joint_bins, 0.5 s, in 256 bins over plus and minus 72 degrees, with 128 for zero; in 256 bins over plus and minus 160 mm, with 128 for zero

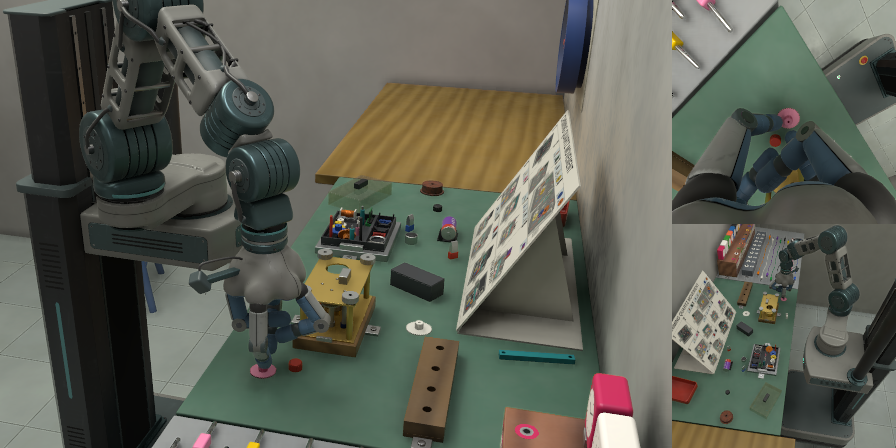R joints 98 -65 22 112 0 45 -131, 339 -364 38, 0 0 -100, -14 99 0, 13, tips 0 -16 157, -23 0 98, 0 15 157, -21 0 124. Torso joints 534. Base. Camera 650 -1205 617, -23 89 -40, 97 26 2

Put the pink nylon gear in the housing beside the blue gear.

128 128 128 128 128 128 128 34 128 125 128 128 128 128 128 132 128 128 128 128 128 128 128 128
